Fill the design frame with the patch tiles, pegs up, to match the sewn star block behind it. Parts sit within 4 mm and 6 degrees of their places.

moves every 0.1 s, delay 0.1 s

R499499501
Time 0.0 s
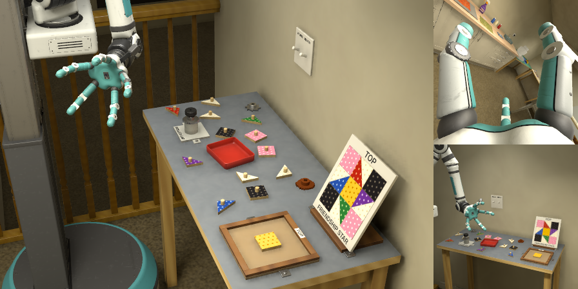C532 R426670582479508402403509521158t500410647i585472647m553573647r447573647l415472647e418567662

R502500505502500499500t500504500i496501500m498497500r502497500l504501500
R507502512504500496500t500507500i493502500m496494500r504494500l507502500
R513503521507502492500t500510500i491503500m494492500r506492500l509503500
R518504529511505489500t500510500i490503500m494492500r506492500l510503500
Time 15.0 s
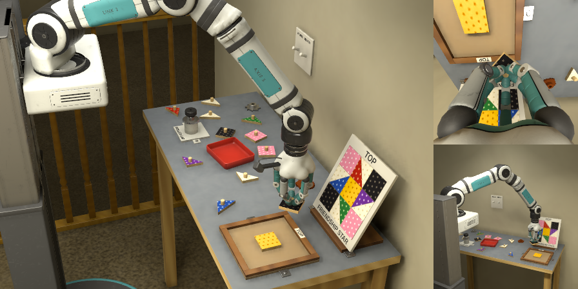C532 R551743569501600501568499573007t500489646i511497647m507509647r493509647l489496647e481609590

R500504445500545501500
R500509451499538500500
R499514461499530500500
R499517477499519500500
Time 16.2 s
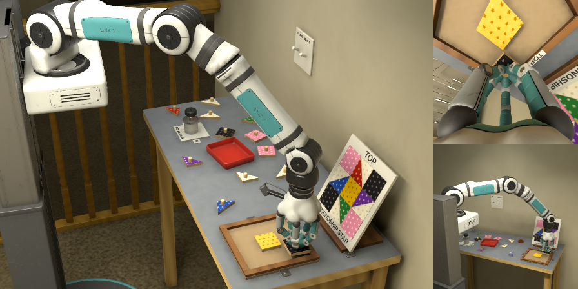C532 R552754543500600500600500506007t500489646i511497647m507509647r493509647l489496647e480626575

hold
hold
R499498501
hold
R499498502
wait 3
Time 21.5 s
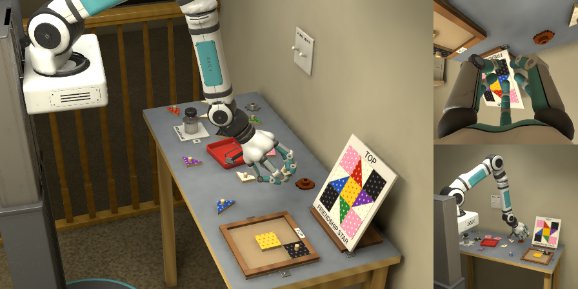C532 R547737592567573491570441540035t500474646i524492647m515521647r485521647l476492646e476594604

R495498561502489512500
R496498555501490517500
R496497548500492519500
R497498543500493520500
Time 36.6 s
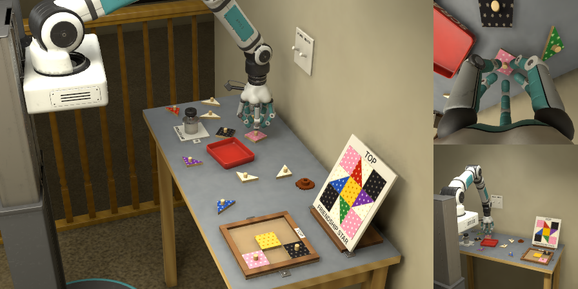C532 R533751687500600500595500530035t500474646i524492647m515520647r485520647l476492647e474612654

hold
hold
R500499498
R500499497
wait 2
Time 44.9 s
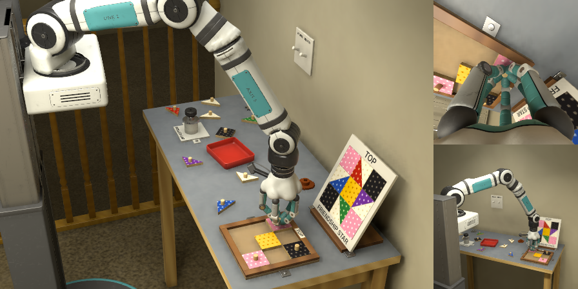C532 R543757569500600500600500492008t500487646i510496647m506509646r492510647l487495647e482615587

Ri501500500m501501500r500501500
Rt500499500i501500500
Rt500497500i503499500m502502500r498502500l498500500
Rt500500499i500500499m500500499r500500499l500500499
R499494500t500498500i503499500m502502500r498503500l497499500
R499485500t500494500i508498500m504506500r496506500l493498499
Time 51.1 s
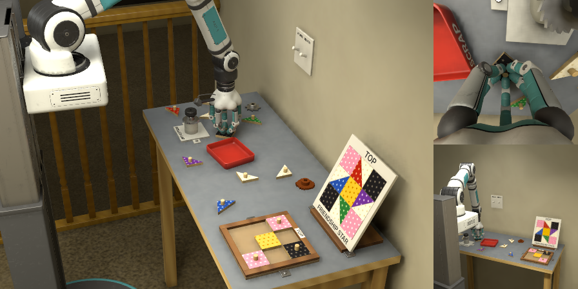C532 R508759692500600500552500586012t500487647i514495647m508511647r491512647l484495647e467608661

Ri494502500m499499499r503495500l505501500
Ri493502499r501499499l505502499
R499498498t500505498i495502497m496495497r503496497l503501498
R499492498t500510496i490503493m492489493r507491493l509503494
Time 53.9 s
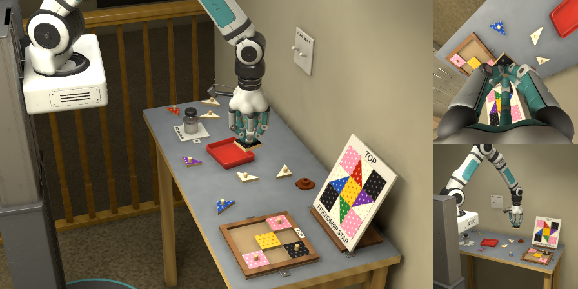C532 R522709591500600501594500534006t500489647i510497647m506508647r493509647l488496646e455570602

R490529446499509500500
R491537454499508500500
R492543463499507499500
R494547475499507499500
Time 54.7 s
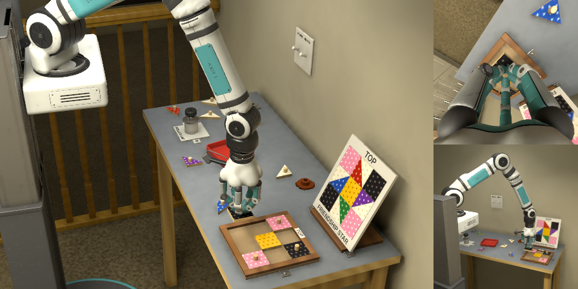C532 R517742559499600500599501514006t500489647i510497647m506509647r493509647l488496646e469592581

R499521501
R498513501
R499507501
R500503500i488504493m489484488l513505492
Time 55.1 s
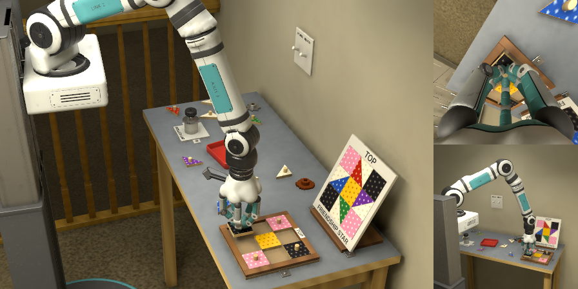C532 R517753559500600500599500513006t500489647i510497647m506509647r493509647l488496646e473600579

hold
hold
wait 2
R498499501
R498499502
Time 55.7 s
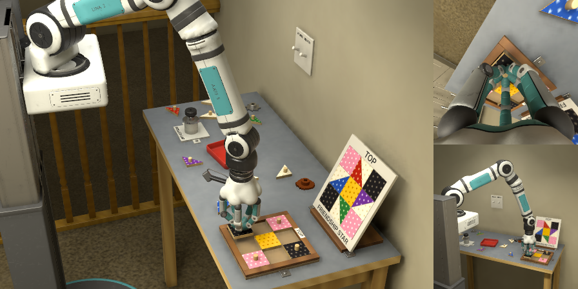C532 R517754559500600500599500513006t500489647i510497647m506508647r493509647l488496646e473601578

hold
Rt500514492i489504494m488484488l513504492
hold
hold
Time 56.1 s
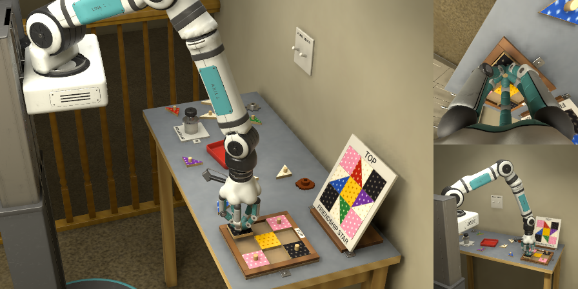C532 R517754559500600500599500513006t500489647i510497647m506509647r493509647l488496646e473601579

hold
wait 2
R500500501500499500500
R500501501500498500500
R500503501
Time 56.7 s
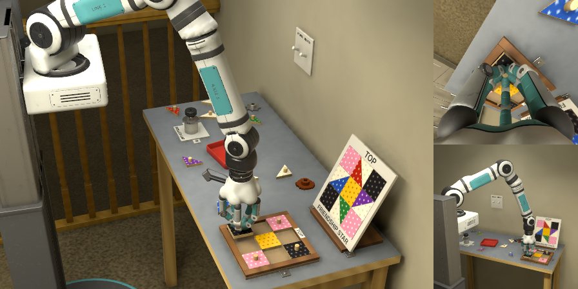C532 R517754560500600500599500513006t500489647i510497647m506509647r493510647l488496646e473601579

R499505500
R498505500
R498504501t499515491i489503493m488483487l513504493
R498503501
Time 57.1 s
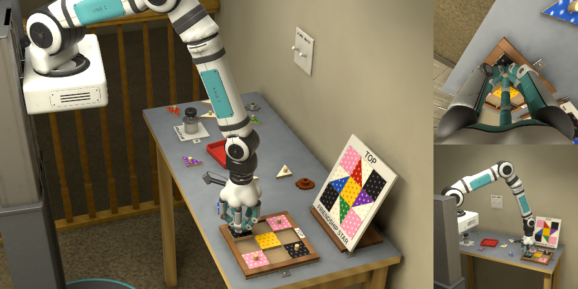C532 R517756560500600500599500514006t500489647i510497647m506509647r493510647l488496646e474603578

R498502501
hold
R498500501
hold
hold
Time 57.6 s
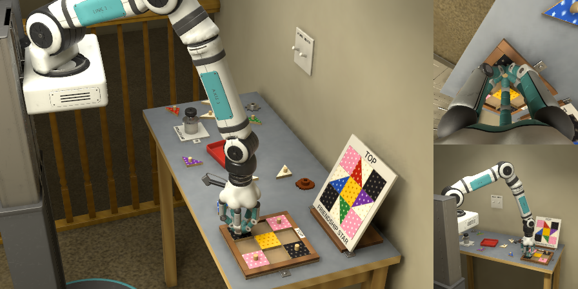C532 R516757560500600500599500514007t500489647i510497647m506509647r492510647l487496647e474603578

Rt500508496i494502497m494491494r505493495l507502496
R498501501t500500499i500499500m500499500r500499500l501500500
Rt500499500i501500500m500501500r500501500l499500500
Rm500501500
Rt500499499i501500499m501501499r500501499l499500499
Rt500499500r499501500
R499501500t500496500i504498500m503504500r498504500l496498500
R499500500t500499500i501499500m502502500r499502500l498499500
R498495500t500496500i505498500m504505500r496505500l496498500
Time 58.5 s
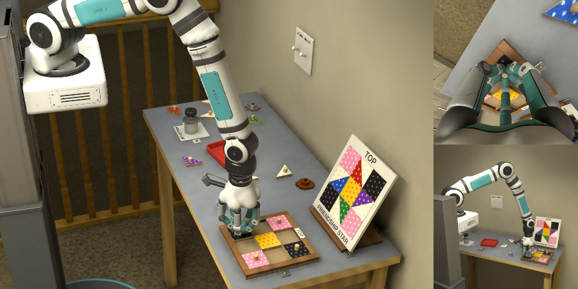C532 R516757560500600500599500514013t500486646i513496647m507511647r491512647l485495646e474604578

R498488501t500493500i508497500m507508500r495508500l493497500
R498479504500497500500t500490500i510497500m507508500r494508500l491497500
R497473509500494500500t500492500i509497500r496506500
R493474522499490500500r498503500l497499500
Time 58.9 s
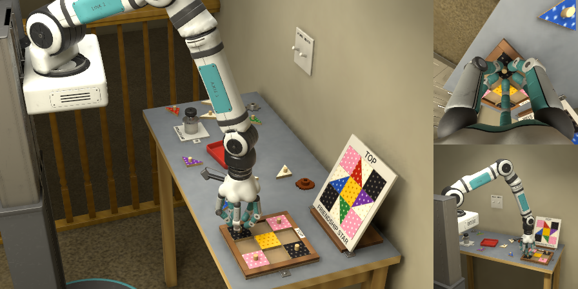C532 R516751561500600500598500517030t500477646i520493646m514519646r486519646l478493646e473600579

R488480537500486500500i503499500
R484488546500484500500
R482495549500483500500
R483503545500485500500
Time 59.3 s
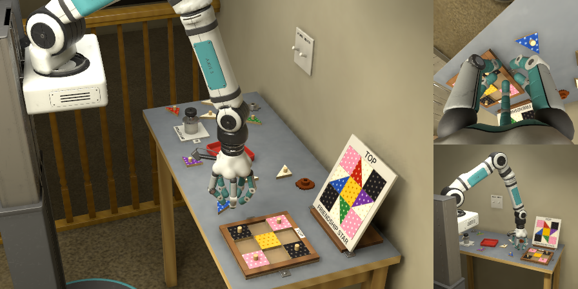C532 R511744577500600500593500538035t500475646i524492646m515521647r485521646l476492646e470590588

R484509537500488500500
R489512524501492500500
R494514512501495500500
R498512504
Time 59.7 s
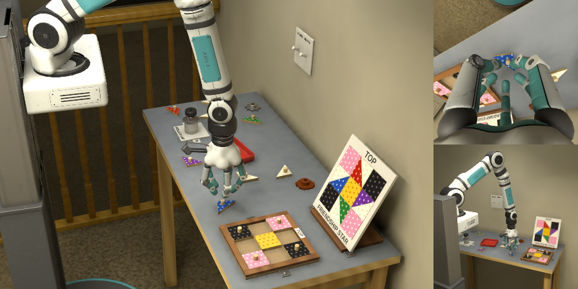C532 R505748591500600500585500552035t500475646i525492646m515521647r485521646l476492646e472589597

R499507500
R499503499
hold
hold
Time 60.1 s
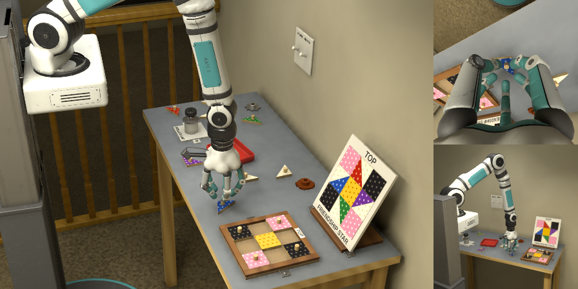C532 R505752591500600500585500553035t500475646i525492646m515521647r485521646l476492646e474592597

hold
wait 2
R500506501t500503500i497501500m498497500r502498500l503501500
R500513502500499500500t500505500i496502500m497496500r503496500l504502500
R500516501m497496500l504501500
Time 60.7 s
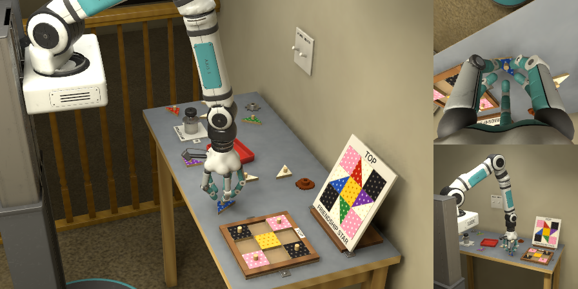C532 R505754592500600500585500553033t500476647i524492646m515520647r485520646l477492646e475593597

R500514500t500505500i496502500m497496500r503496500l505501500
R499509500t500505500i495501500m497496500r503496500l505501500
Rt500505500m497496500r503496500l505502500
R499500500t500505500i495501500m496495500r503496500l505502500
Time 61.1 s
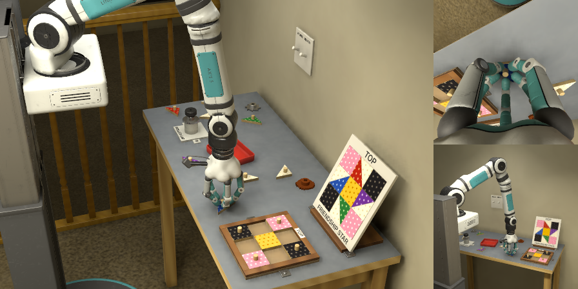C532 R505759592500600500584500554021t500482647i519494647m511515647r489516647l482494647e478598597

Rt500505500i495502500m496495500r503496500l505502500
Rt500505500i495502500m496495500r503496500l505502500
Rt500505500i495502500m496495499r503495500l505502500
Rt500502500i495502500m498498499r503495500l506502500
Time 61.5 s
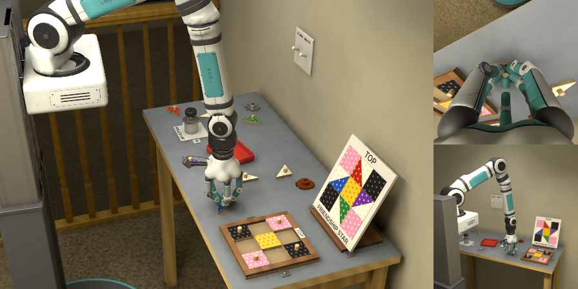C532 R505759592500600500584500554010t500488647i513496647m508510648r492511647l487496647e478598597

Rt500500499i494502499r500499499l501500499
Ri494502499m499499499
Rt500505498i495502497m496494497r504494496l507502496
Rt500509496i491503494m493490494r508489494l513504494
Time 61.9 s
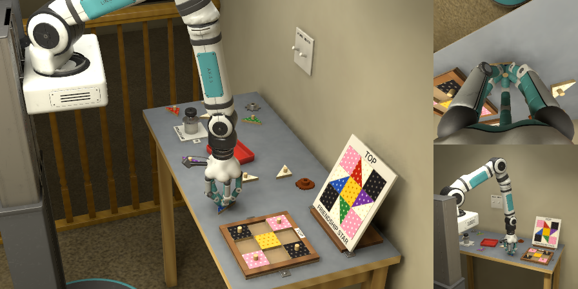C532 R505759592500600500584500554010t500487647i511497648m507510648r491511647l487496647e478598597

Rt500510495i489504492m492488492r510488492l515505492
hold
Rr508489493
hold
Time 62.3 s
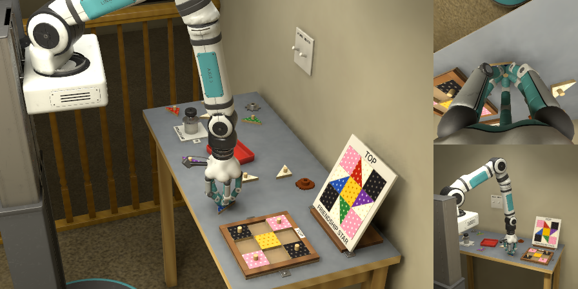C532 R505759592500600500584500554007t500489647i510497647m507509647r493510647l489496647e478598597

R499498500
R499492500
R500484499500499500500
R502475496500492500500
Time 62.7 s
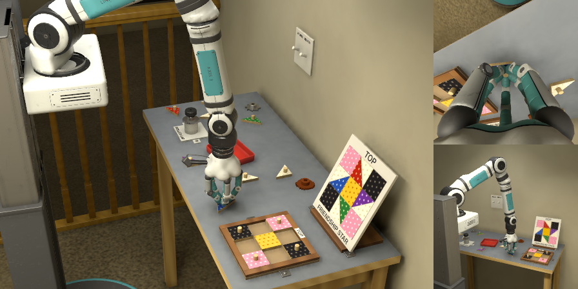C532 R505757592500600500584500554007t500489647i510497647m507509647r493510647l489496647e477597597

R505469491500483500500
R511472484500474500500
R515480478500467500500
R517488476500464500500t500510495i487504492m490489491r508487491l515505491
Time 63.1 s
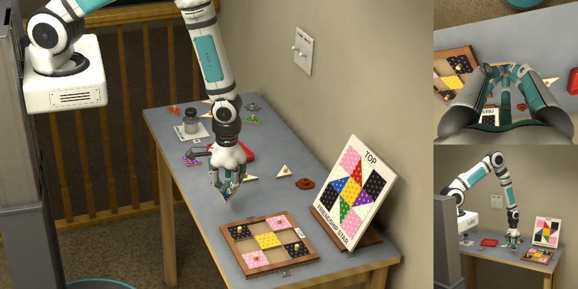C532 R509745587500600500565500576007t500489647i510497647m507509647r493510647l489496647e472589596

R516493477500463500500t500511494i486504491m489488490r509486490l516506490
R515496478500462500500t500512493i484505490m488486489r510485489l517506489
R515498479500462500500
R514499478499462500500i485505490
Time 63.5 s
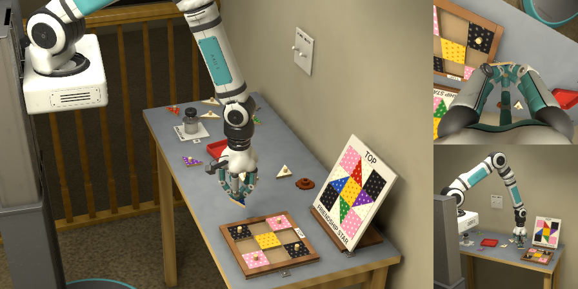C532 R516743577500600500514500599006t500489647i510497647m507509647r493509647l489496647e471589591

R515500478499462499500
R515502477500462499500
R515504476500463500500
R514508477499467500500
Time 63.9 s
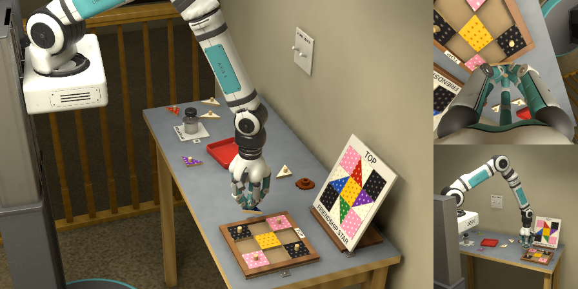C532 R523744567500600500459500591006t500489647i510497647m507509647r493509647l489496647e472594586

R512513481499471500500
R507516489500479500500
R502517495500487499500
R500513498500493499500t500510495i487504492m490488491r509487491l515506491
